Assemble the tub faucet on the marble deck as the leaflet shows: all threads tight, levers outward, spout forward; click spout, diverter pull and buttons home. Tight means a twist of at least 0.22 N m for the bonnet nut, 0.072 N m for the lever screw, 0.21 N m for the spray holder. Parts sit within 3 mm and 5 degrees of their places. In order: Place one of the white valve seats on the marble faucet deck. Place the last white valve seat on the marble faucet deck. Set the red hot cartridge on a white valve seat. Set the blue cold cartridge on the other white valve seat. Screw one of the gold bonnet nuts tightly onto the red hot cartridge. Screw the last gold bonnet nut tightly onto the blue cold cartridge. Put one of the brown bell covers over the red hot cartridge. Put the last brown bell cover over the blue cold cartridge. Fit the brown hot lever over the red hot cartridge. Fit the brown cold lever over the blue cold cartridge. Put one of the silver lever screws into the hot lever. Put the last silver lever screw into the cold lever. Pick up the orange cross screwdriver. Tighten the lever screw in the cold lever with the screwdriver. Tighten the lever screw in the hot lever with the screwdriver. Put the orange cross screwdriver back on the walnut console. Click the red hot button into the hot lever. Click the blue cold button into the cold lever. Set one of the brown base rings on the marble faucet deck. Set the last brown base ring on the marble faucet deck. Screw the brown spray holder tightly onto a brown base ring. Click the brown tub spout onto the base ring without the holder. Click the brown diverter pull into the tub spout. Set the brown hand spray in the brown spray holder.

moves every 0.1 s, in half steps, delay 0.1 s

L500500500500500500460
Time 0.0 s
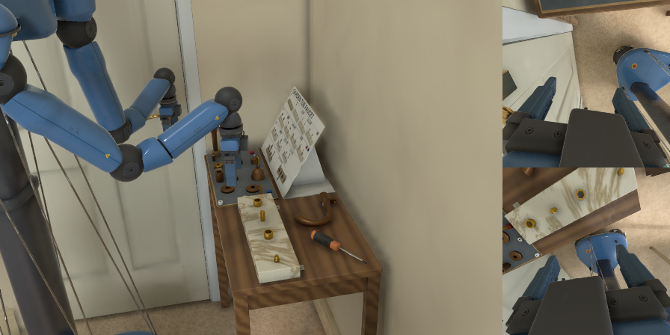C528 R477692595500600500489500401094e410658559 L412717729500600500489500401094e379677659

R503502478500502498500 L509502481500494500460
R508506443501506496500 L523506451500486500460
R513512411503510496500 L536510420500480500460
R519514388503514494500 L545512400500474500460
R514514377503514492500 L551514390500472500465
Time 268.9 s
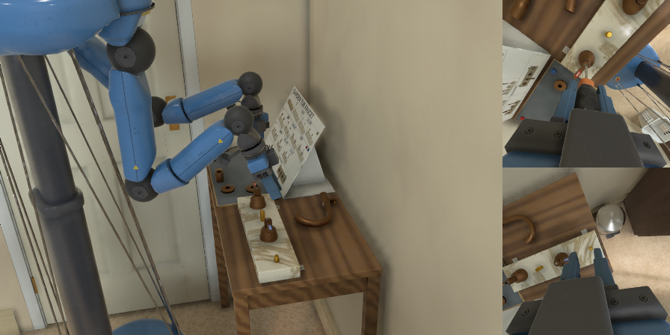C528 R506689563538593498495500400026e417678567 L491697639501600499415500447033e415659647

L500508502500614500500
L500508502500614500500
L498508502500616500500
L498508502500616500500
L500508500502614500500
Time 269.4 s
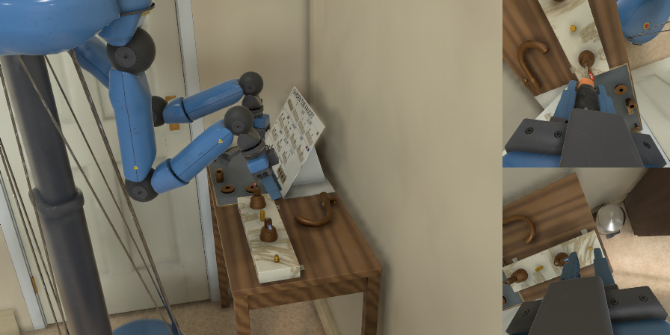C528 R506689563538593498495500400026e417678567 L492697639500600499414500551033e415658647

L500508500502614500500
L498508502500608500500
L498508502500568500500
hold
L500508502500506500500
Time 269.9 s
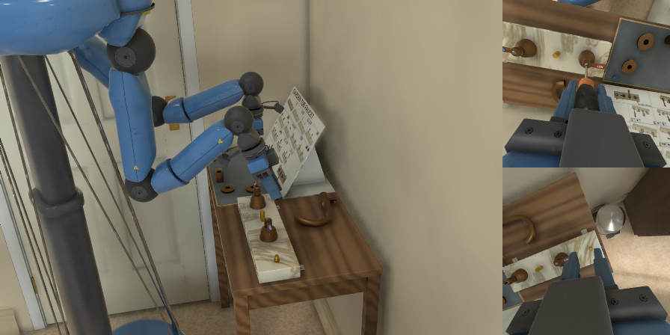C528 R506689562538593498495500400026e417678567 L492697639500600499488501599033e415658647

hold
hold
L500502500502496500500
L500496500502482500500
L500492500500446502500
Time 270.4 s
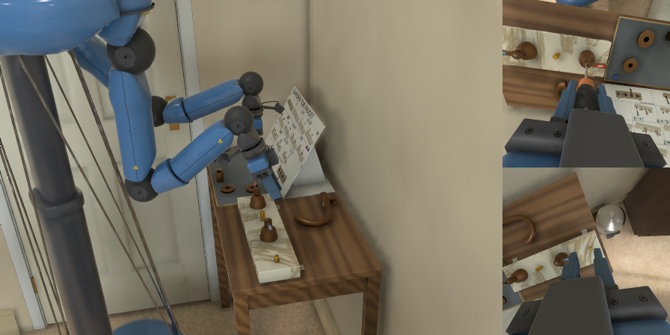C528 R506689563538593498495500400026e417678567 L492697639500600499489501599033e415658647

L500492502500410500500
L498496500502392500500
L498498500500388500500
L498498500500388500500
L500500500500390500500
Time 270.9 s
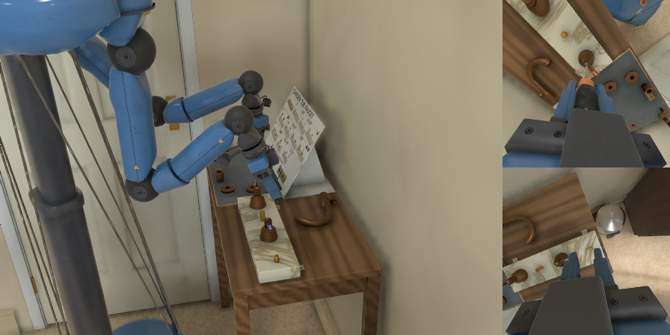C528 R506689563538593498495500400026e417678567 L492696639500600499420500560033e415658647

L500500500500390500500
L500500500500388500500
L500500500500388500500
L498498500500388500500
L498498500500390500500
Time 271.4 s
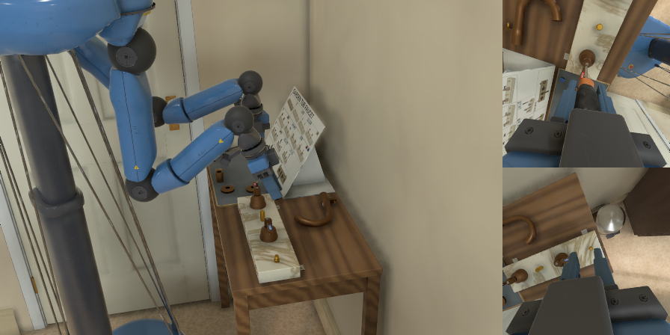C528 R506689563538593498495500400026e417678567 L492696640501600500409500459033e415659647

L500500498500390500500
L500500498500388500500
L500498500500388500500
L500498502500388500500
L500500500500388500500
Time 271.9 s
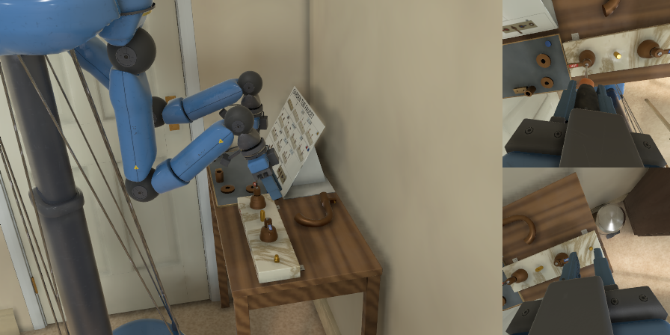C528 R506689563538593498495500400026e417678567 L492696639501600501492501400033e415659647

L500500500500388500500
L498498500500390500500
L498498500500388500500
L500500500500388500500
L500502500500390500500
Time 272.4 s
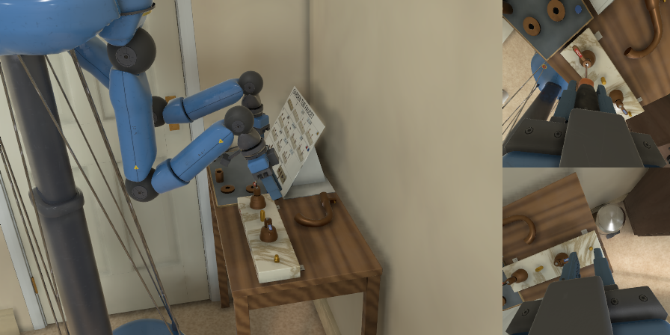C528 R506689563538593498495500400026e417678567 L491696639500600501584501445033e415658647

L500504500500396500500
L500508500500436500500
L500514500500486500500
L500514500500544500500
L500514500500592500500
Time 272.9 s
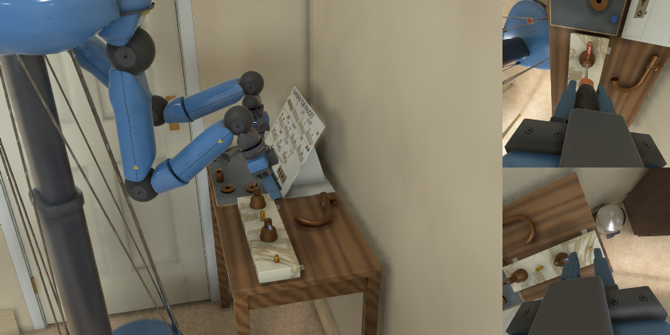C528 R506689563538593498495500400026e417678567 L492696639499600501599501511033e416658647

L500514500498612500500
L500514502498614500500
L498514500498616500500
L498514500500616500500
L498516500500616502500
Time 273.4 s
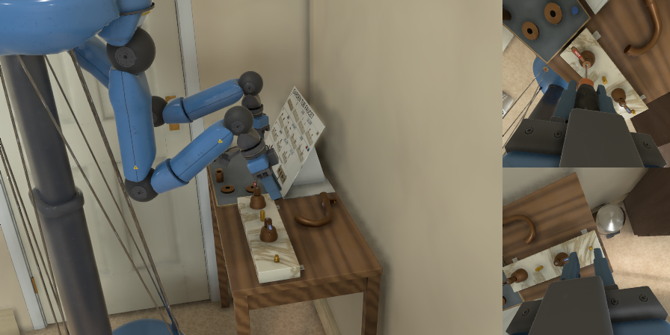C528 R506689563538593498495500400026e417678567 L492696639500600501565500424033e415658647

L498516500500616502500
L498516502500614502500
L498516502500614502500
L498516502500616502500
L498516502500616502500
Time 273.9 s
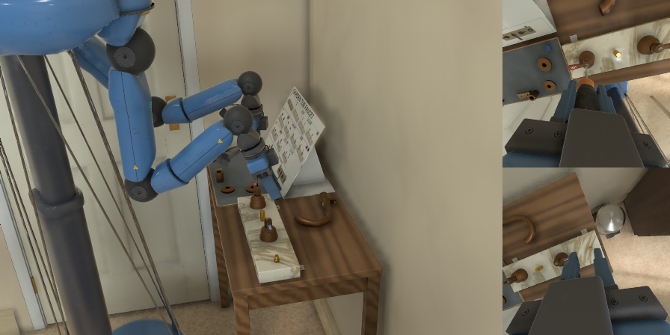C528 R506689562538593498495500400026e417678567 L492696639501600500464501407033e415659647

L498516502502616502500
L498516502502616502500
L497516504502616502500
L497516504502614502500
L497516504502614500500
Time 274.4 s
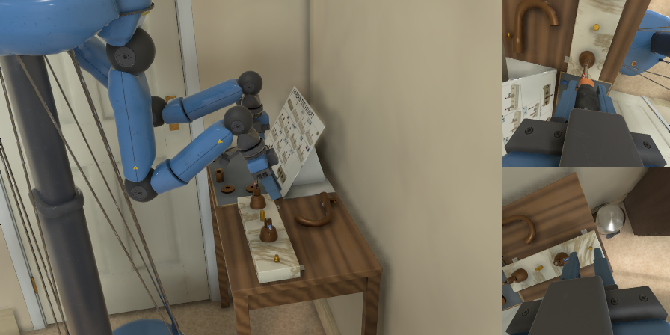C528 R506689562538593498495500400026e417678567 L492696639501600499401501488033e415658647

L497516504502616500500
L497516504502616500500
L499516504502616500500
L499516504502616500500
L499516504502608500500
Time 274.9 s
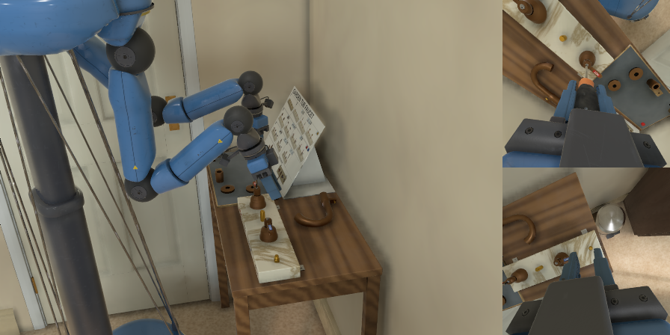C528 R506689562538593498495500400026e417678567 L491696639500600498443501582033e415658647

L500516502502568500500
hold
hold
hold
L499508504
L499500504
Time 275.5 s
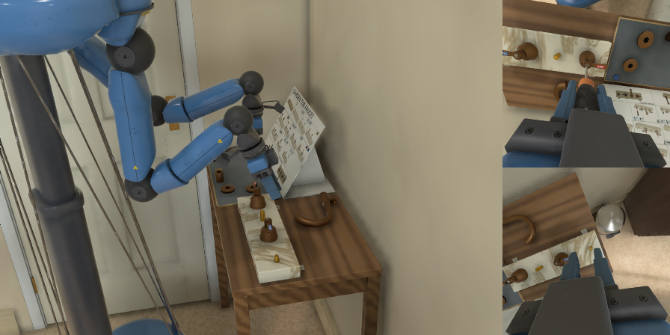C528 R506689562538593498495500400026e417678567 L491696639499600499490501599033e416658647

L500494502502502500500
L500488500502496500500
L498490500500468500500
L496496499500436498500
L496500499500416498500
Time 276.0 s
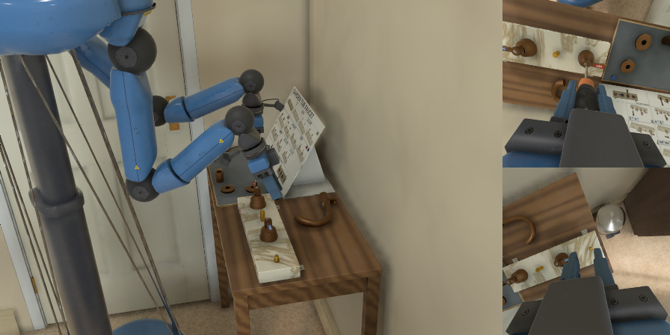C528 R506689563538593498495500400026e417678567 L492695640499600499479500598033e416658647

L498500500500406500500
L498500502500404502500
L496500501500402500500
L496500499500402500500
L496500499500402500500
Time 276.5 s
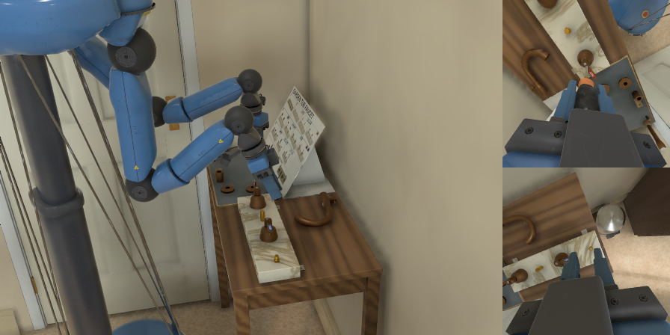C528 R506689563538593498495500400026e417678567 L491695640500600499411500546033e414659647

L496498499500402500500
L496500499500402500500
L496500499500402500500
L496500501500402500500
L496500501498402500500
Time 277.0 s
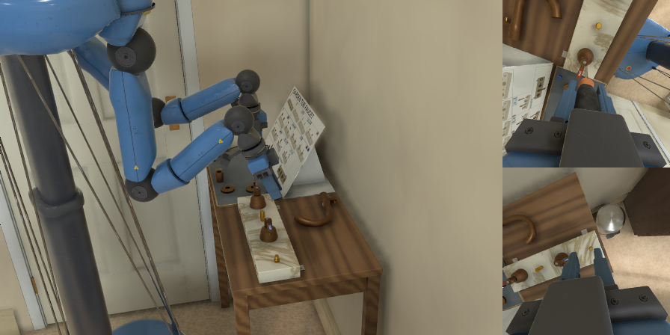C528 R506689563538593498495500400026e417678567 L490695640501600500410500456033e413660647

L498500500498402500500
L498498500500402502500
L496498499500402502500
L496500499498402500500
L496500501498402500500
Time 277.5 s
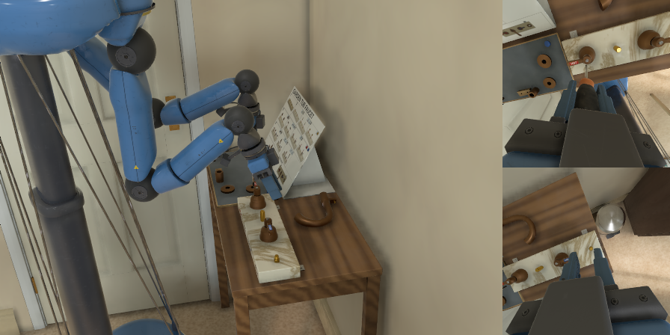C528 R506689563538593498495500400026e417678567 L489695640500600500483500401033e413660647

L496500501500400500500
L496500501500402500500
L496500499498402500500
L496498499498402500500
L496498499498402500500
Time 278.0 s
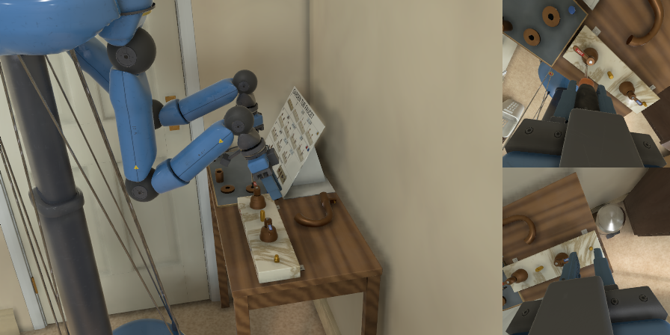C528 R506689563538593498495500400026e417678567 L488695640501600499570499428033e411661647

L496500499498402500500
L496500501498402500500
L498498502498402500500
L496498501498402500500
L496500499498402500500
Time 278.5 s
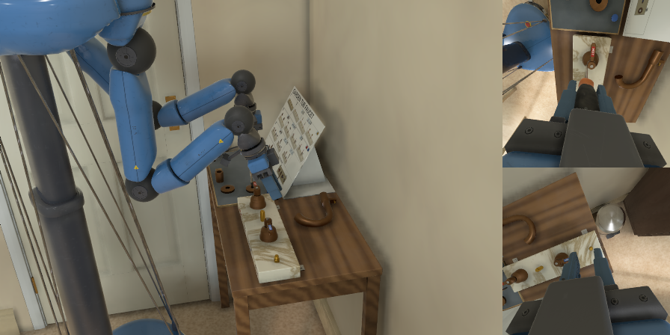C528 R506689563538593498495500400026e417678567 L487695640502600499599498514033e410662648

L496500499498402502500
L496500499498404502500
L498500500498416500500
L498500500500436500500
L498498500500464500500
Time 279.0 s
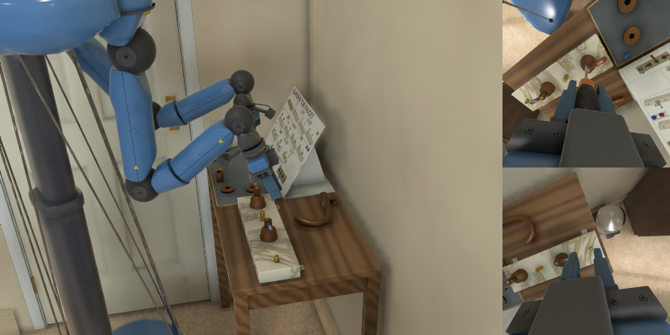C528 R506689563538593498495500400026e417678567 L486695640502600499551500586033e410662648

hold
hold
L516498498500500502500
L531498494
L527498494499500504500
